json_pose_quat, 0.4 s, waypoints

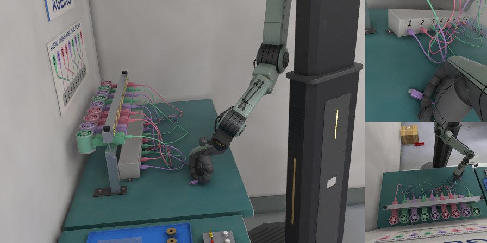R 17 446 -2, -10 25 -96, 99 -3 -11, 0, tips 22 46 128, 25 65 130, 8 52 89, -14 49 79. Base. Camera -986 1089 713, 80 -47 -38, -53 -84 -7
{"arm": {"position": [0.017, 0.446, -0.002], "rotation": [0.124, -0.716, -0.685, -0.050], "gripper": 0.000, "thumb": [0.022, 0.046, 0.128], "index": [0.025, 0.065, 0.130], "middle": [0.008, 0.052, 0.089], "ring": [-0.014, 0.049, 0.079]}, "base": [0.000, 0.000, 0.000]}

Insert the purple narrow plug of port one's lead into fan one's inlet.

{"arm": {"position": [0.017, 0.447, 0.005], "rotation": [0.125, -0.715, -0.686, -0.050], "thumb": [0.023, 0.053, 0.125], "index": [0.026, 0.059, 0.127], "middle": [0.008, 0.052, 0.082], "ring": [-0.014, 0.049, 0.074]}}
